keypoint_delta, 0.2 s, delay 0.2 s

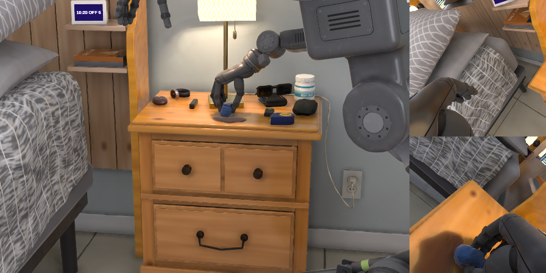R 57 526 1892, -12 99 1, -99 -12 7, 18, tips 15 26 125, 22 60 126, 4 59 126, -13 53 122, -27 54 109. L -138 242 1642, 0 100 0, 85 0 -53, 96, tips 15 12 123, 21 -106 124, 4 -106 125, -13 -107 122, -28 -104 102. Camera 549, 0 31 95, 100 0 0

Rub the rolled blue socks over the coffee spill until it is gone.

R560503488486498500516502498t500505500i500497500m500498499r500499500l500500500 L500499500501501500501500500
